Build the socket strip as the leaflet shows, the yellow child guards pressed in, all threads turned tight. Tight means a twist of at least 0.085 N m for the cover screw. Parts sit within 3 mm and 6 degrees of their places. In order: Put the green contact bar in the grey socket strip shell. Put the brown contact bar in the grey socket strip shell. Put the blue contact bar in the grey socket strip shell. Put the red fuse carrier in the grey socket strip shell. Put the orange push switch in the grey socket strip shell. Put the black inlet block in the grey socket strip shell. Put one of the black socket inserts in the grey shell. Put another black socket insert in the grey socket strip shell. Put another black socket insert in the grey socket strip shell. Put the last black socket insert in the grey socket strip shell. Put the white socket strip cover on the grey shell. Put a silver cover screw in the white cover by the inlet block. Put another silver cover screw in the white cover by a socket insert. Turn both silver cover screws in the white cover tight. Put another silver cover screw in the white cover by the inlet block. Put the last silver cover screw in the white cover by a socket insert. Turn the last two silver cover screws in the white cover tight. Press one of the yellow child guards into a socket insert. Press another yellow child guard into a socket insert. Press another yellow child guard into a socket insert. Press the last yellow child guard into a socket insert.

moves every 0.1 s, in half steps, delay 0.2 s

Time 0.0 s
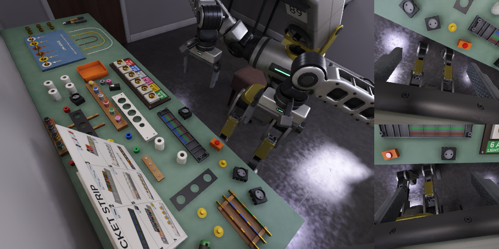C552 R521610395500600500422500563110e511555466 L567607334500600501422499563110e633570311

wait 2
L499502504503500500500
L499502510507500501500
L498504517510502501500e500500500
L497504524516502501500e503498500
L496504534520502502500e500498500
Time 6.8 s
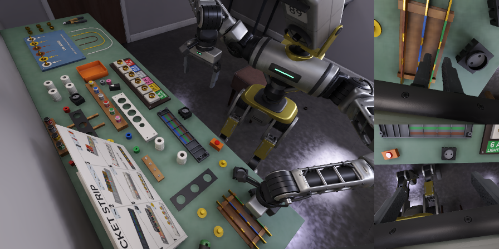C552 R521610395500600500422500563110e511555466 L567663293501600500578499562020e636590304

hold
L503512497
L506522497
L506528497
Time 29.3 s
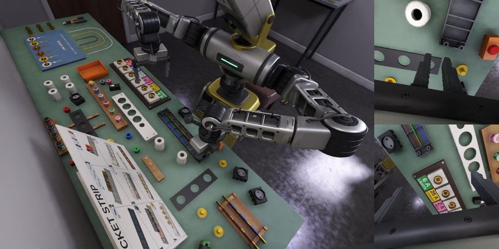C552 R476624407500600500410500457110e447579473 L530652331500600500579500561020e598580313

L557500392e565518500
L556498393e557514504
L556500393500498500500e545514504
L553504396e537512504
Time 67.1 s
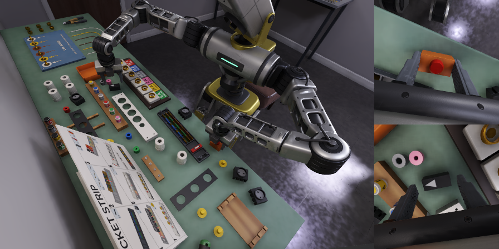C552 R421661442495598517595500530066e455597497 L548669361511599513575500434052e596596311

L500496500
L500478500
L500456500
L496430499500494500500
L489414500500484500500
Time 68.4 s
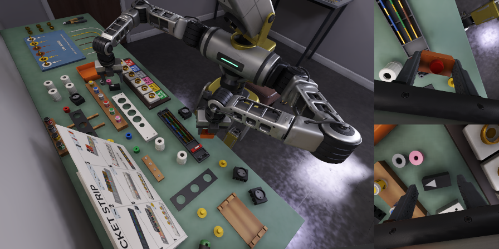C552 R421661442495598517595500530066e455597497 L530649360498598517599500516052e591584313

L459534497499438501500
L473546500499460501500
L487548499500480500500
L496540499
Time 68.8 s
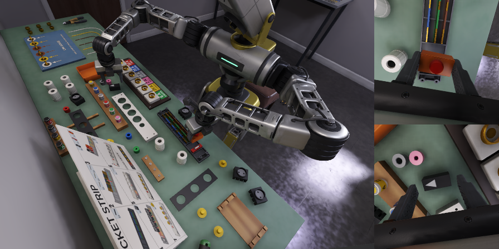C552 R421661442495598517595500530066e455597497 L521656359490599514581500558052e585585314

L500522500
hold
hold
hold
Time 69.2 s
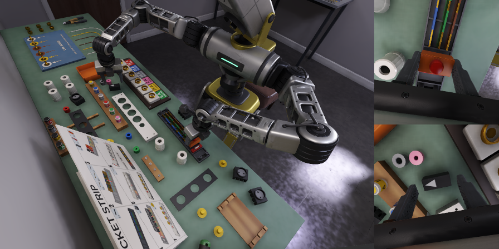C552 R421661442495598517595500530066e455597497 L520661359490599514580500560052e584588314

L501500499
L500504500494500497500
L500510500490500493500
L500512500487500491500
L500510500490500490500
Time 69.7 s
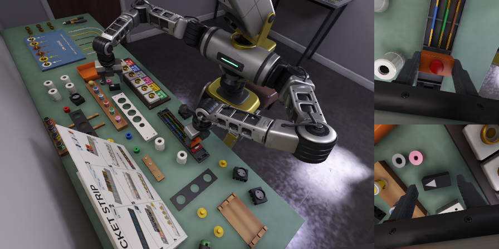C552 R421661442495598517595500530066e455597497 L520662359492599510580500560052e581587314

L500510500493500493500
L500510500494500497500
L500512500496500499500
L499510501
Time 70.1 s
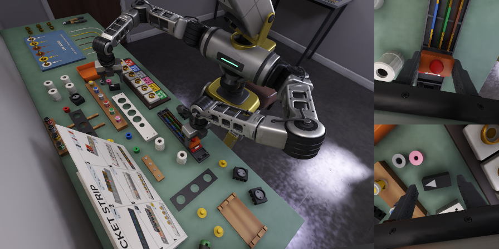C552 R421661442495598517595500530066e455597497 L520664359497600504580500560052e576587316

L497506503
L497502503504500501500
L500502500512500508500e525504491
L503502497517500514500
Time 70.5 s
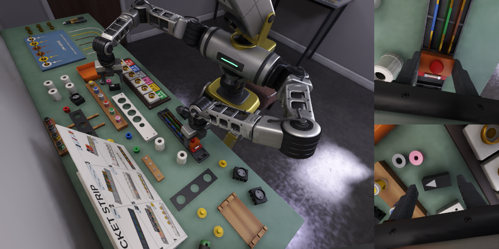C552 R421661442495598517595500530066e455597497 L520666360497600504580500560052e575588316

L503504497515502511500
L500506500
L500508500
L500510500500500500500
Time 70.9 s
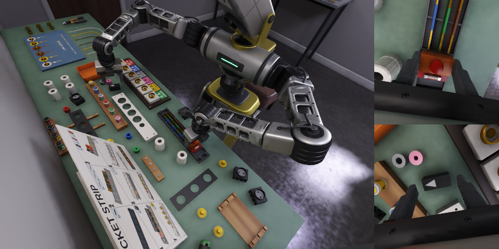C552 R421661442495598517595500530066e455598497 L520667359490599513580500560052e582590314

hold
hold
L500500500
hold
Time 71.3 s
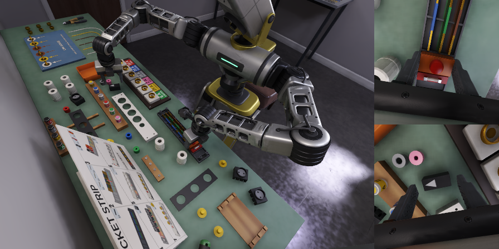C552 R421661442495598517595500530066e455598497 L520668359490599513580500560052e582591314

hold
R500512500
R499526499
R497534500
R500534500
R500524500
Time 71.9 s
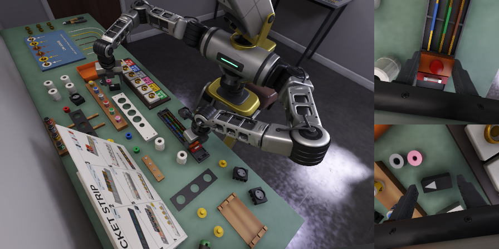C552 R421666442495598517595500530066e454598496 L520668359490599513580500560052e582591314

hold
hold
R500500500500500500480 L500500500500500500511
hold
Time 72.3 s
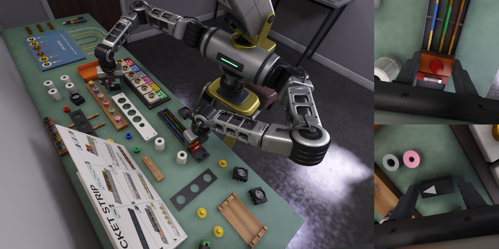C552 R421669442495598517595500530066e454598496 L520668359490599513580500560052e582591314

hold
hold
R500500500500500500494
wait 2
R500480500 L500482500
R500454500 L501462499
R504428496500496500500 L508442494500502500500
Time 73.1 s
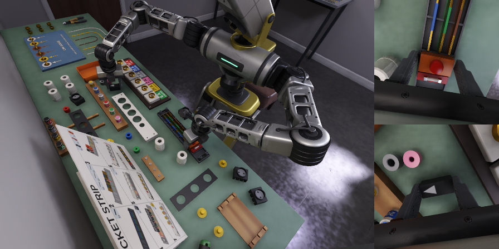C552 R421669442495598517595500530051e454598496 L520668359491599513580500560063e582590314

R512416490500490500500 L522432485499504499491
R536428468500466500500 L547442467496508496500
R560450447500442500500 L572464452493514496500e585478491
R574474432501428501500 L588484440493518496500e600490495
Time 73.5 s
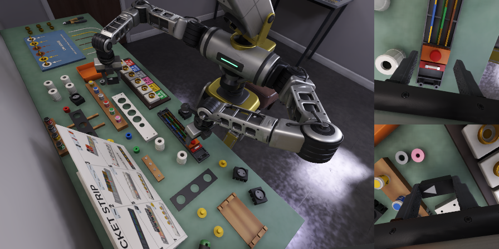C552 R422653440494599516593500536051e455597497 L523655357491599513581500558054e590584313

R579490426500422500500 L592494436491520495500e609504497
R581498425501422499500 L594500434491520495500e605512508
R581500425501422499500 L592502436491520495500e607516515
R582500426499422499500 L590504439491518495500e603518522
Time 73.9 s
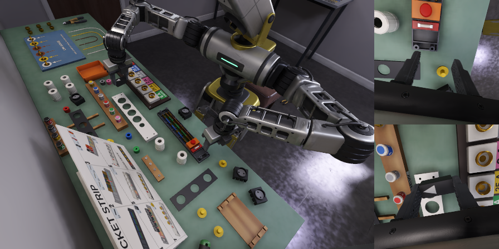C552 R439648425486598511561500579051e451592490 L542652344495600508588501547054e613584313

R582500426499422499500 L584510442491516495500
R582502426499422499500 L568518451493514496500
R584502425500422500500 L552524461494512497500
R584500425500422500500 L533528476
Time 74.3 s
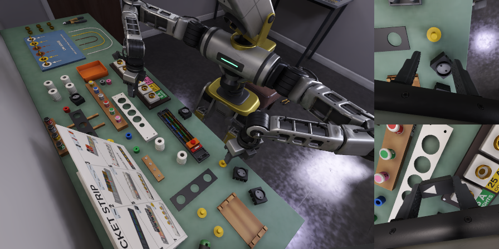C552 R456648409482598502507500600051e446587476 L561653331499600502594500535054e633589318

R584500425500422497500e494476410 L517526488499502499500
R582500426500424497500e501476408 L504518496
R582500426499424499500
R585500426500422500500
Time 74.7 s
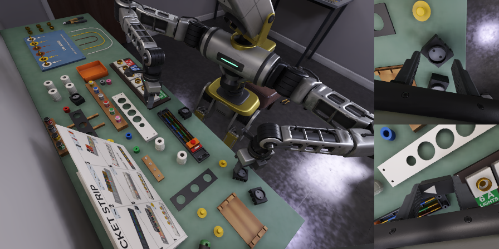C552 R474648393485599492450499587051e445582455 L567659327500600500595500531054e638592320

R585500426500422500500
R587500428499422499500e526496407
R587500428499422499500e531500411
R585500429499422499500e537504414
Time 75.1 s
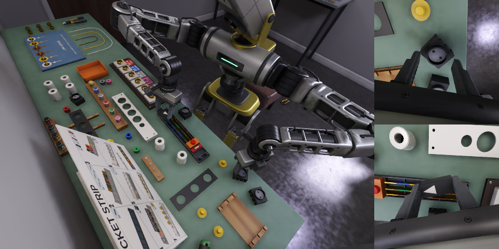C552 R493648377492599485411499545051e449581434 L567659327500600500595500531054e638592320

R585500429500422500500e544506415
R585500429499422499500
R582504432499424499500
R571512441499434499500
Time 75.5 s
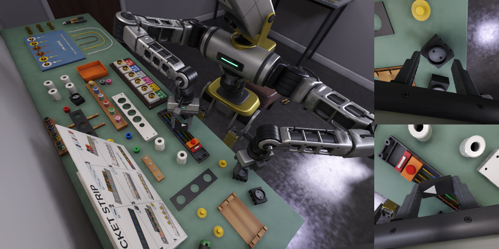C552 R512648362502599483401500488051e458582415 L567659327500600500595500531054e637592320

R556522454500446500500
R540534469499462501500
R525544482497478500500
R511546491499490499500
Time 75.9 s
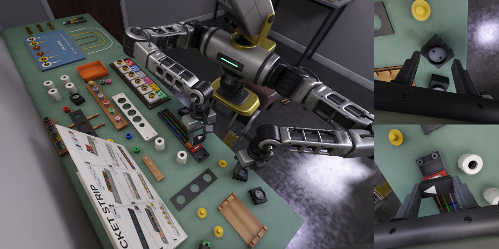C552 R526652350510599486416501446051e467588403 L567659327500600500595500531054e638592320

R503538497500496500500e503518494
R500522500e503504497
hold
hold
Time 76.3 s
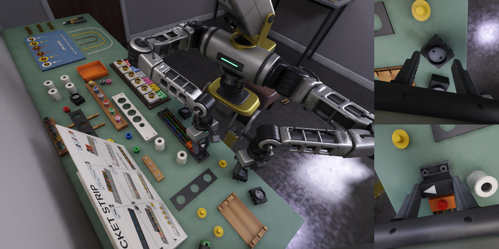C552 R529661348511598486421500439051e468592401 L567659327500600500595500531054e637592320

hold
hold
hold
R500502500497500497500
R500506500491500495500
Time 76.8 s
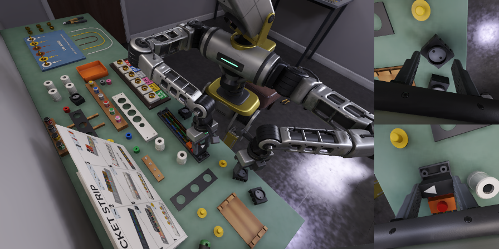C552 R528661348511598486420500440051e468592401 L567659327500600500595500531054e638592320

R501510501486500492500
R501510501487500491500
R499510501488500492500
R499510501490500493500
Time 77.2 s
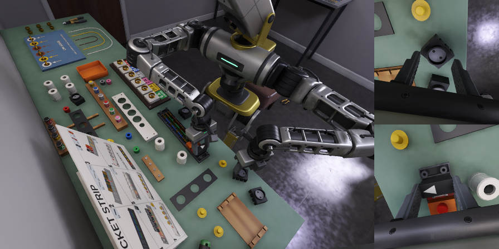C552 R529663348515597479420499440051e465594405 L567659327500600500595500531054e638592320

R501510501494500495500
R500510500
R500508500
R497504503
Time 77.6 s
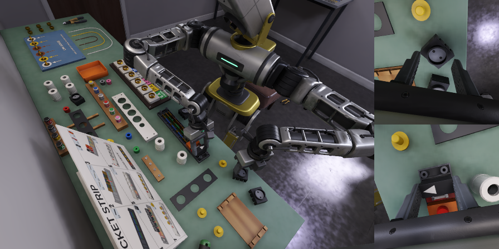C552 R528665349519595474420499440051e462597407 L567659327500600500595500531054e638592320

R499502501506500505500
R500504500515500511500
R501506499520500516500
R501506499516500512500
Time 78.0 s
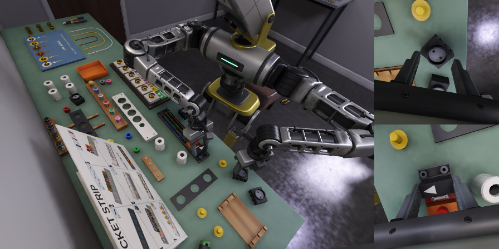C552 R528666349517596477420499440051e465596404 L567659327500600500595500531054e638592320

R501504499507500507500
R501506499501500501500
R501508499
R500508500
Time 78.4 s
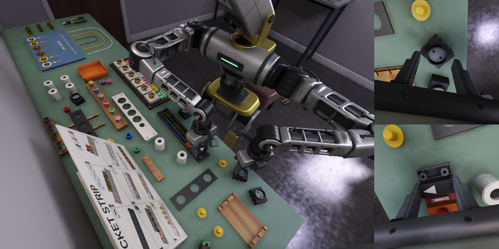C552 R529667348510599486420499439051e469596401 L567659327500600500595500531054e638592320

hold
hold
L501514499
L504528498
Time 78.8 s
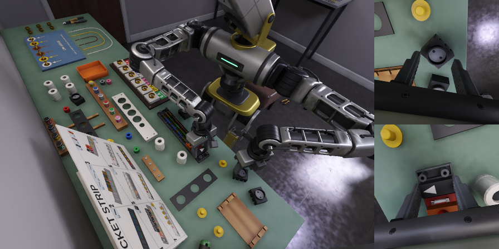C552 R529668348510598486420499440051e469596401 L567659327500600500595500531054e638592320

L504532498
L501528499
L501516501
hold
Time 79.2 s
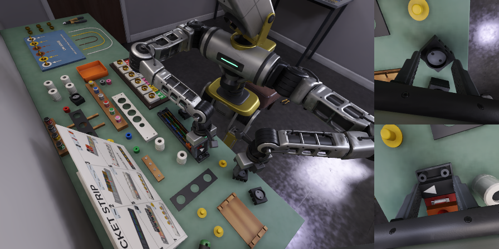C552 R529668348510598486420499440051e469596401 L567664326500600500595500531054e637594319

L500500500
R500500500500500500511 L500500500500502500478
hold
L500500500500500500500
